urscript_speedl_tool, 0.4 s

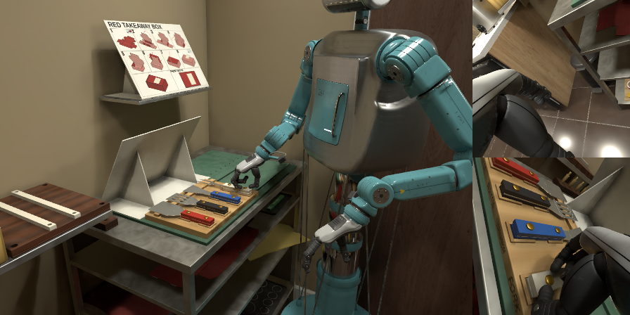R 34 524 1164, -7 100 1, -98 -7 -19, 13, tips 17 26 106, 18 65 108, 7 44 74. L 238 548 759, 0 100 0, 96 0 26, 96, tips 15 12 123, 21 -106 124, 4 -106 125. Base. Camera 1432, 0 32 95, 100 0 0

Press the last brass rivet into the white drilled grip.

speedl(in_tool([-0.001, 0.002, -0.036, 0.16, 0.05, 0.00]), a=5) # right
rq_move(226) # right
set_thumb([0.001, 0.006, 0.001]) # right
set_index([0.000, 0.000, 0.000]) # right
set_middle([0.000, 0.000, 0.000]) # right
speedl(in_tool([0.000, 0.000, 0.000, 0.00, 0.00, 0.00]), a=5) # left
rq_move(0) # left
set_thumb([0.000, 0.000, 0.000]) # left
set_index([0.000, 0.000, 0.000]) # left
set_middle([0.000, 0.000, 0.000]) # left
set_base([0.000, 0.000, 0.000])
